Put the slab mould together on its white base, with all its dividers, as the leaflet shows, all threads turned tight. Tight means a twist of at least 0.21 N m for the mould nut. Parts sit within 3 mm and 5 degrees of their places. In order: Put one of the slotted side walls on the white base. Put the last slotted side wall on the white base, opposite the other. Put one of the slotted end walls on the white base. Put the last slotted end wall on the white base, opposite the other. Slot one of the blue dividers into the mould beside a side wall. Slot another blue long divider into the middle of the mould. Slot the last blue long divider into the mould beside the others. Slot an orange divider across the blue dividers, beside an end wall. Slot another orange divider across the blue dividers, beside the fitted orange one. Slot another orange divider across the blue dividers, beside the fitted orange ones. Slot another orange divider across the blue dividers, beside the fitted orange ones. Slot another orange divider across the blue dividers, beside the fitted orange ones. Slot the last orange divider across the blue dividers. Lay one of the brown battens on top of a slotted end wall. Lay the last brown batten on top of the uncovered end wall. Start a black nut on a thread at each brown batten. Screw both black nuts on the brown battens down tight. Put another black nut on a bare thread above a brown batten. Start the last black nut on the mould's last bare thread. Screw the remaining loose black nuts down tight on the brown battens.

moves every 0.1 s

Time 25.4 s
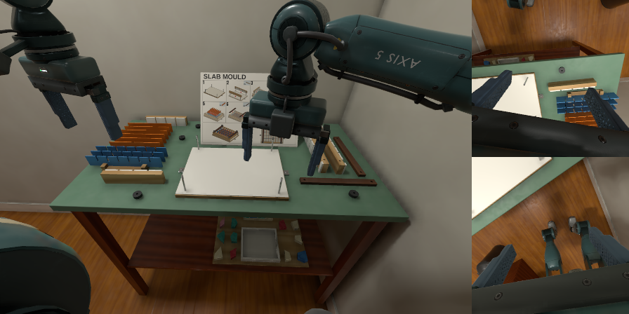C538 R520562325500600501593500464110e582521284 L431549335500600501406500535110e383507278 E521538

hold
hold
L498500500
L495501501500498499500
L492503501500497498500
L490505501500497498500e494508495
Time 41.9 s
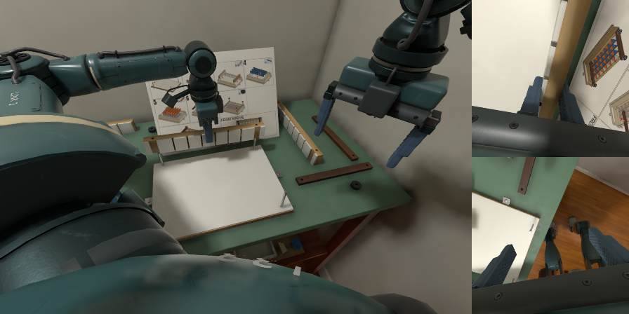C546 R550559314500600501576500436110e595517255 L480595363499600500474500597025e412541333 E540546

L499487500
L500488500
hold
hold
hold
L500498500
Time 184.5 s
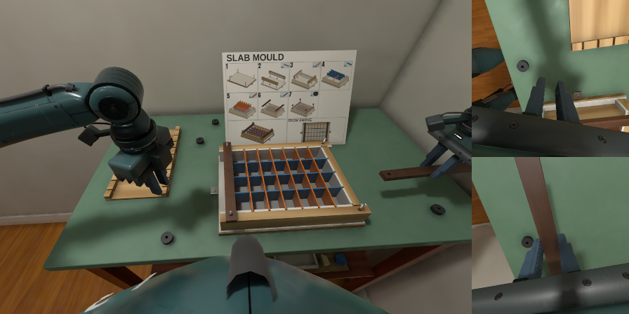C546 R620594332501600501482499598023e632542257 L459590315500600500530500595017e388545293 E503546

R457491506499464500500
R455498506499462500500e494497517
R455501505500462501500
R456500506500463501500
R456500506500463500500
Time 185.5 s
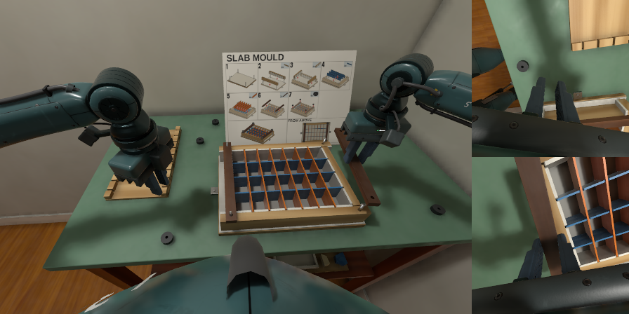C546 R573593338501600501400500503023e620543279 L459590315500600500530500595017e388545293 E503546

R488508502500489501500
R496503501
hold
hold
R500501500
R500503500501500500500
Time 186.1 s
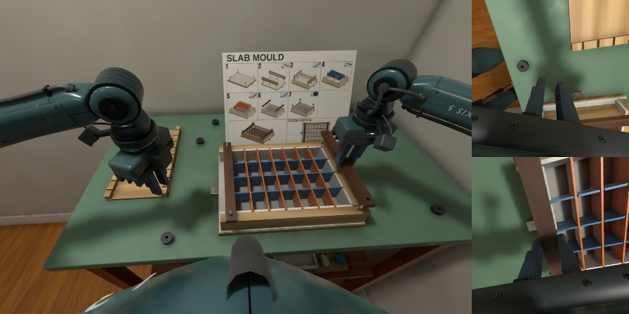C546 R570595338500600501400500493023e619544281 L459590315500600500530500595017e388545293 E503546

R500505500
R500506500
R500507500
R500507500
R500505500
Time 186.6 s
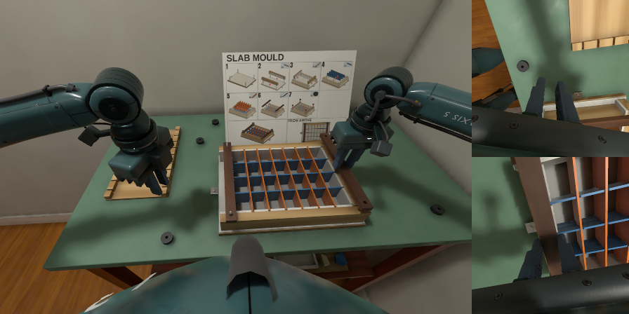C546 R570599338500600501400500493023e619545280 L459590315500600500530500595017e388545293 E503546

hold
hold
R500505500e501498499
R500510500
R500510500
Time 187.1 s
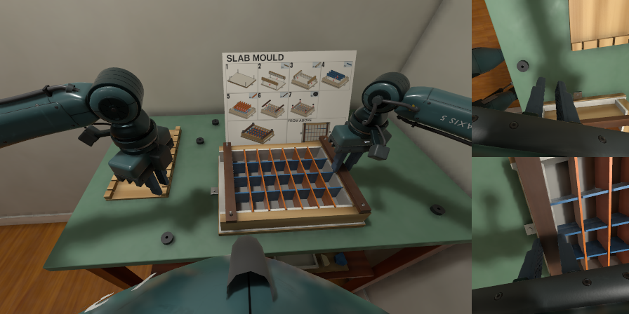C546 R570601338500600502400500493023e619545280 L459590315500600500530500595017e388546293 E503546

R500507500
R500503500
hold
hold
R500501500500500500517
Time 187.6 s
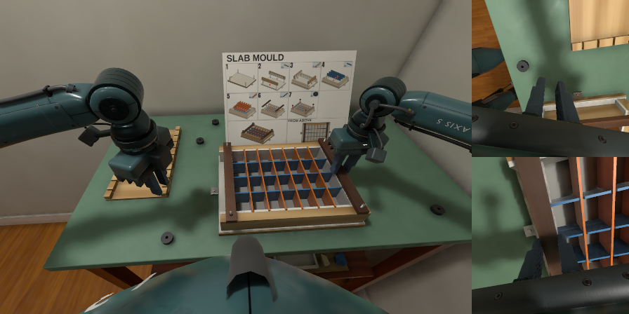C546 R570603338500600501400500493023e619546281 L459590315500600500530500595017e388546293 E503546

hold
hold
hold
R505492498501499500500 L500502497500495500527
R513479495500495500500 L501507492500487500500
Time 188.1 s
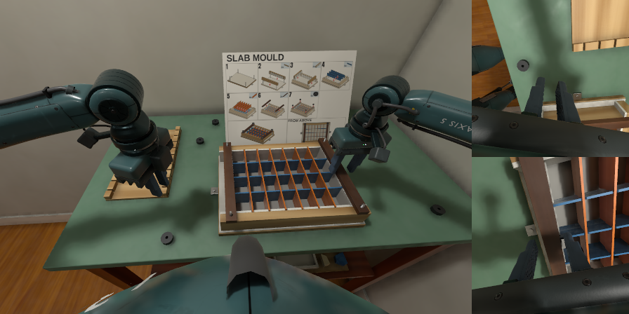C546 R572601338500600502400500492040e620545280 L459591314500600500524500597023e388546292 E503546

R527476491500489500504 L501512487500478500500
R542487486500483500500 L500514483500472500500
R553496482500480500500 L501516481500469500500
R557500480500479500500 L501517481500468500500e498504496
R557500481500478500500 L501516481500468500500
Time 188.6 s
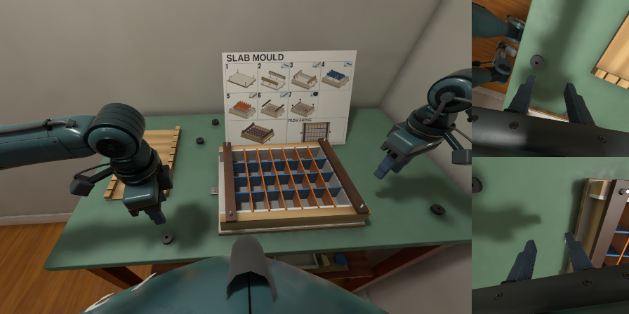C546 R597596329500600502409500459044e629542263 L459599305500600501471499596044e386549290 E503546

R557500481499478499500 L501515482500468500500
R555500481499478499500 L501514484499473500500
R556500481500478500500 L500511488499479500500
R551504482500479500500 L500506493500486500500
R543510485500483499500 L500503496
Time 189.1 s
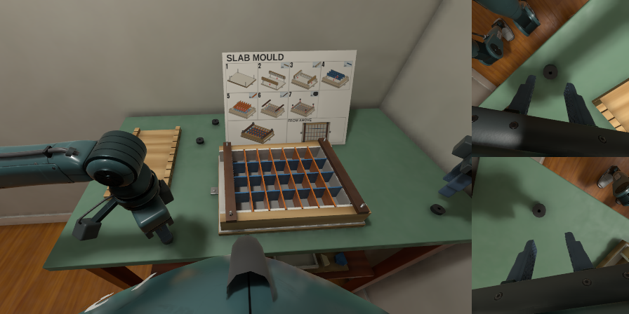C546 R626597319500600501431501427044e635541245 L460605299500600501436500577044e385553289 E503546

R530517490500488499500
R515522495500494500500
R505519499500498500500
R501510500
hold
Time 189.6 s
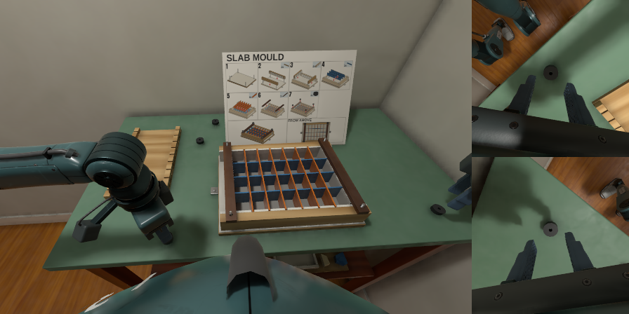C546 R632605317500600501437501422044e635541242 L460605298500600500436500577044e385553289 E503546

hold
hold
R500516500 L500516501
R500531500 L500531501500500501500
R500533500 L500532500
R500526500500499500500 L500525500
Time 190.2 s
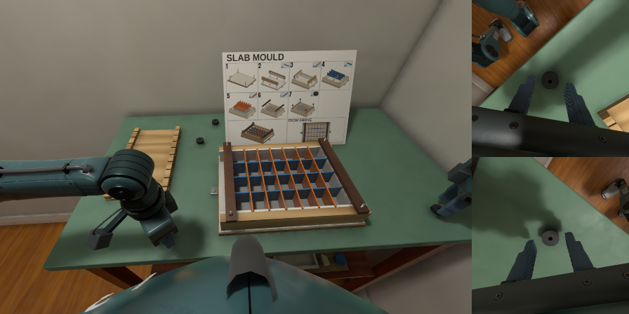C546 R632615317500600501437501422044e635543243 L460615299499600500436499577044e386557288 E503546

R500515499 L500515499
hold
R500500500
R500500500500500500460 L500500500500500500460
R500500501500500500460 L500500501500500500460
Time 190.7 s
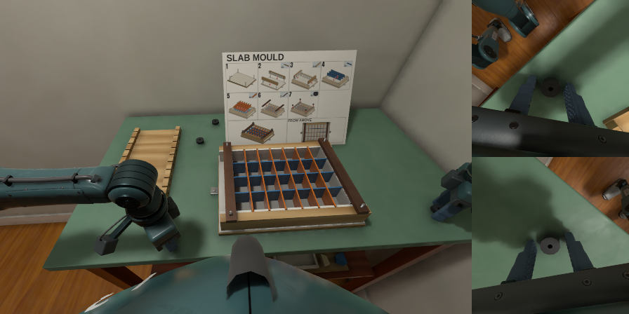C546 R632619317500600501438501422039e635544244 L460619299499600500437499577038e386559287 E503546

R500500501500500500460 L500500500500500500462
hold
L500500500
hold
hold
hold
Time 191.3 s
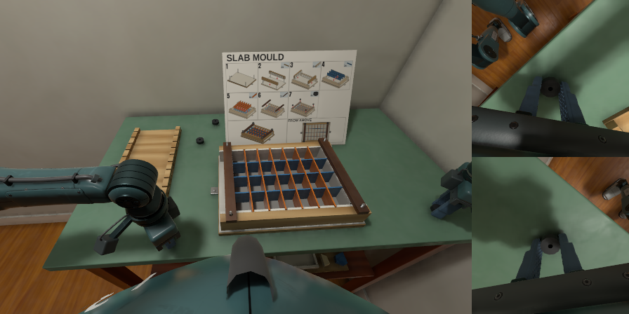C546 R632619317500600501438501422026e635544244 L460619299499600500437499577027e386559287 E503546

R500481500 L500481500
R499462501 L500460501
R495450504500495500500 L501447501500498500500
R488450509500488500500 L506445503500495500500e507473514
R477466517499478500500 L522460511499483500500
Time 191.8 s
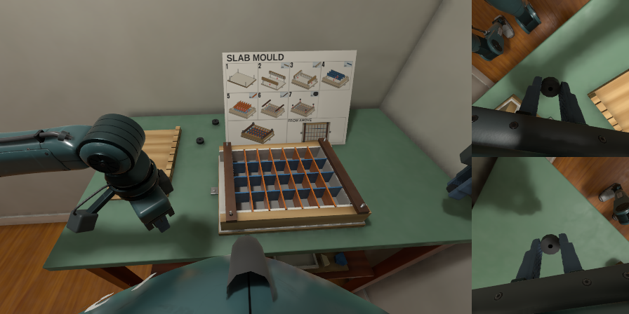C546 R629597320500600502448501415026e635541244 L462596300500600501432499573027e387550291 E503546

R467485525499468500500 L538477519499470500500
R463495530500463500500e493498535 L547491524499464500500
R462498530500463500500e491496535 L547498524500462500500
R462497529500463500500 L545501521501462500500
R462498529500463500500 L543501519501462499500
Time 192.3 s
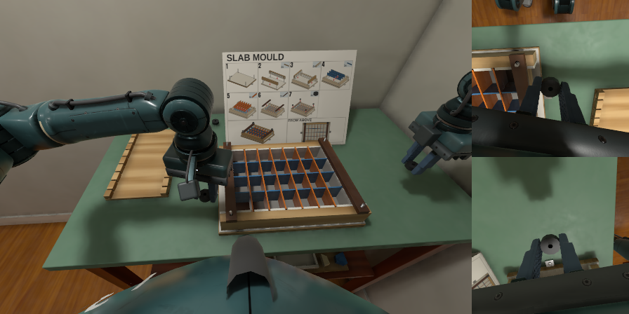C546 R608594336500600500514500401026e630541261 L486592312499600500401499514027e410549308 E503546

R462498529500463501500 L537501515501462499500
R463498528500463500500 L530501509500462499500
R462498529501463500500 L522501501500461500500
R463498529501463500500 L514500494500462500500e514498504
R462498529500463500500 L504501485501462500500e504500501
